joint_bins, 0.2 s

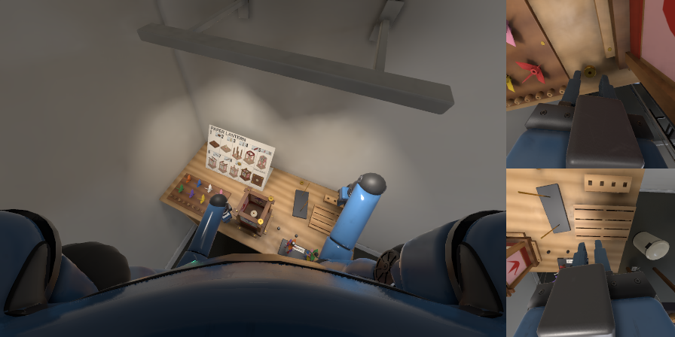R joints 31 -3 122 0 -114 -19, 369 -392 257, 9 -6 -99, -22 -98 3, 18. L joints -13 -8 89 -1 -81 -40, 367 152 44, 0 1 -100, -80 -60 -1, 36. Torso joints 839. Base. Camera 99 0 965, 54 0 -84, 0 -100 0

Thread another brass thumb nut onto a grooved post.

128 128 128 128 128 128 48 128 128 127 128 129 128 99 128 128 128 128
